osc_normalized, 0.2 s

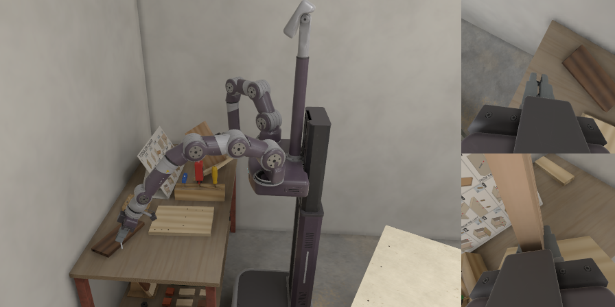R 404 -442 956, 70 -39 -59, -49 -87 0, 22. L 656 391 936, 48 16 -86, 30 -95 -1, 8. Base. Camera 108 1508 1908, 8 -89 -45, -100 -9 0

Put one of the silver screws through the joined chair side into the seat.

[0.007, -0.014, 0.010, 0.106, 0.154, -0.108, 1.00, 0.000, 0.000, 0.000, 0.000, 0.000, 0.000, 1.00, 0.000, 0.000, 0.000]
